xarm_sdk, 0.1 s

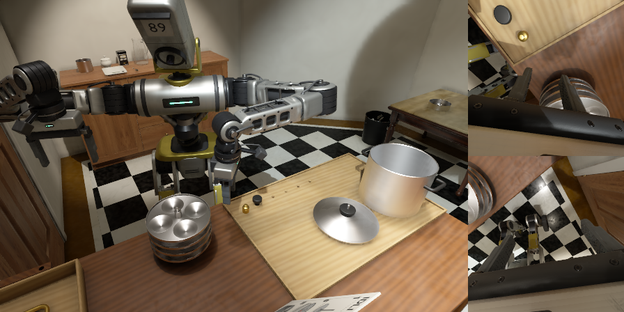R 340 -280 258, 0 0 -100, 0 -100 0, 110. L 388 119 131, 0 0 -100, 94 -35 0, 46. Base. Camera 968 60 638, -83 11 -55, 14 99 -2
right.set_servo_cartesian([339.9, -280.3, 258.4, -179.9, 0.0, 0.0])
right.set_gripper_position(850)
left.set_servo_cartesian([387.7, 118.7, 130.7, 179.8, 0.1, 69.2])
left.set_gripper_position(354)
base.move(0.0, 0.0, 0.0)

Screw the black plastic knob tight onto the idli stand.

right.set_servo_cartesian([339.9, -280.2, 258.3, -180.0, 0.0, 0.0])
left.set_servo_cartesian([357.7, 160.1, 106.7, 179.8, 0.1, 72.2])
base.move(-0.1, 0.0, 0.0)
